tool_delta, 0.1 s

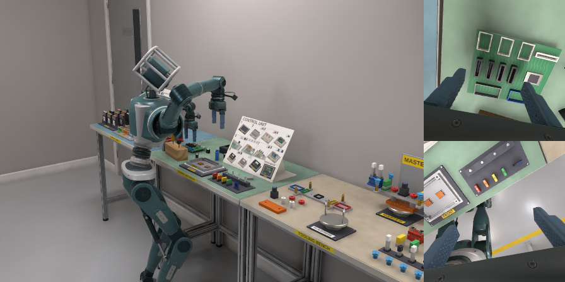R 30 551 2190, 0 100 0, 32 0 -95, 110. L -142 809 2818, 0 100 0, 60 0 -80, 82. Base. Camera 880, 0 28 96, 100 0 0

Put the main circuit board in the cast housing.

L500500507500500500500 B500500500
